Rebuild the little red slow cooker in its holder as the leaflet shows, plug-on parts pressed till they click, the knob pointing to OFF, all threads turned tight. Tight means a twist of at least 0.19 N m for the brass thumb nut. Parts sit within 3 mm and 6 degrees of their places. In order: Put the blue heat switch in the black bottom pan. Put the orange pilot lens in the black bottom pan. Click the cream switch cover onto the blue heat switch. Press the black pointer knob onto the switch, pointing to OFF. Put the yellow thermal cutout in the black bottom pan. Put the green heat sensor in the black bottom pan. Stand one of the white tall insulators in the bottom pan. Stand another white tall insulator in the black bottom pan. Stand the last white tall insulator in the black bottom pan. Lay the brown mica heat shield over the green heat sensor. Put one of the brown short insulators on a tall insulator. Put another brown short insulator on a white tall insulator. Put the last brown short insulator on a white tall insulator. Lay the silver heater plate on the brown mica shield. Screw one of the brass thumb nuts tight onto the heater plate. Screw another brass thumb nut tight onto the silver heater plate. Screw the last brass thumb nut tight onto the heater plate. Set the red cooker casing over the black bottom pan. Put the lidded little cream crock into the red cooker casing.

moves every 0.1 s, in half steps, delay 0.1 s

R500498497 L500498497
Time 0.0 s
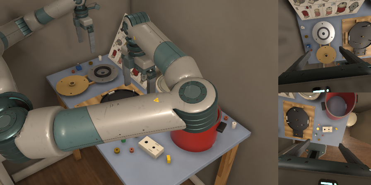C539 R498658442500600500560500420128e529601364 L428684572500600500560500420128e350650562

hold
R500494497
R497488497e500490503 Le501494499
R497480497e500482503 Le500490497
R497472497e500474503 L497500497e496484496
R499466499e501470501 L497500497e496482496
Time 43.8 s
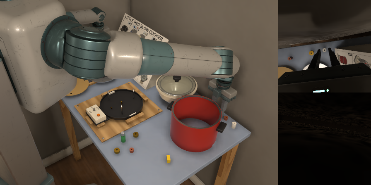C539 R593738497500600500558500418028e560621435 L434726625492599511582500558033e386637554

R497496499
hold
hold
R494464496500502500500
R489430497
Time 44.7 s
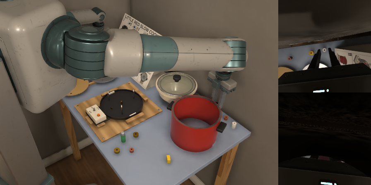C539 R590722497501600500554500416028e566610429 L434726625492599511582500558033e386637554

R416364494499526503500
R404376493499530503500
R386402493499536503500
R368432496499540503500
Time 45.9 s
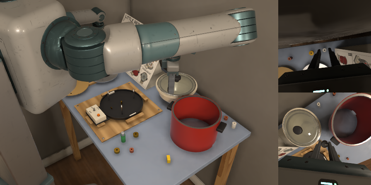C539 R531699496501600500492500400028e569588431 L434726625492599511582500558033e385637554

R341518496501550502500e455542584
R343518495501550502500e450542586
R342518493501550502500
R342518493501550502500
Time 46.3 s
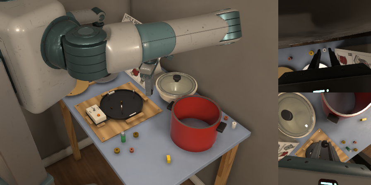C539 R507702495501600500466501406028e563594443 L434726625492599511582500558033e386637554

R342516493501550502500
R342516493501550502500
R344518494500550500500e413568585
R344518494500550500500e405570582
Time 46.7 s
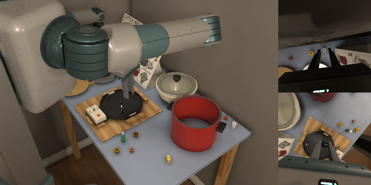C539 R482705495500600500442500419028e553603456 L434726625492599511582500558033e386637554

R344518494500550500500e397570580
R344520494501550502500
R352530492501548502500
R367544494503542501500
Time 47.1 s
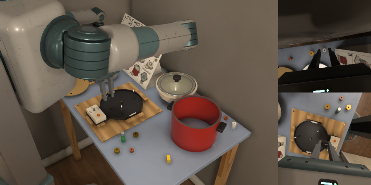C539 R461708495501600500425500434028e537614469 L434726625492599511582500558033e386637554

R401560495503532501500
R435570495503520501500
R466554495
R487532496501506502500
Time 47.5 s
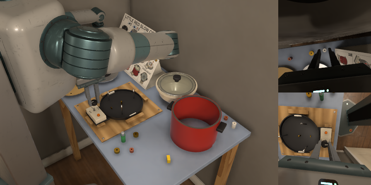C539 R443716494501600500413501450028e523627474 L434726625492599511582500558033e386637554

hold
hold
R499500498500500500500
hold
